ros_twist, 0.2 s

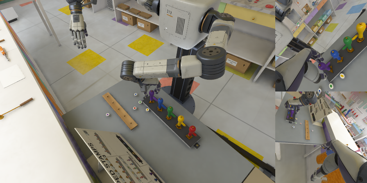R 540 -319 1113, 0 0 -100, 65 76 0, 96, tips 15 -12 123, 21 106 124, 4 106 125, -13 107 122, -28 104 102. L 474 136 958, 0 0 -100, 95 -31 0, 42, tips 15 -18 124, 24 -75 126, 7 -76 125, -10 -40 64, -22 -40 56. Base. Camera 885 500 1638, -42 -48 -77, -71 70 -5

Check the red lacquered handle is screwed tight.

right_twist: {linear: {x: 0.000, y: 0.000, z: 0.000}, angular: {x: 0.00, y: 0.00, z: 0.00}}
right_gripper: {position: 0.096}
right_thumb: {thumb_x: 0.000, thumb_y: 0.000, thumb_z: 0.000}
right_index: {index_x: 0.000, index_y: 0.000, index_z: 0.000}
right_middle: {middle_x: 0.000, middle_y: 0.000, middle_z: 0.000}
right_ring: {ring_x: 0.000, ring_y: 0.000, ring_z: 0.000}
right_little: {little_x: 0.000, little_y: 0.000, little_z: 0.000}
left_twist: {linear: {x: -0.002, y: 0.004, z: 0.065}, angular: {x: 0.00, y: 0.01, z: 0.04}}
left_gripper: {position: 0.042}
left_thumb: {thumb_x: 0.000, thumb_y: 0.000, thumb_z: 0.000}
left_index: {index_x: 0.000, index_y: 0.000, index_z: 0.000}
left_middle: {middle_x: 0.000, middle_y: 0.000, middle_z: 0.000}
left_ring: {ring_x: 0.000, ring_y: -0.001, ring_z: 0.001}
left_little: {little_x: -0.003, little_y: -0.001, little_z: 0.009}
cmd_vel: {linear: {x: 0.000, y: 0.000}, angular: {z: 0.00}}
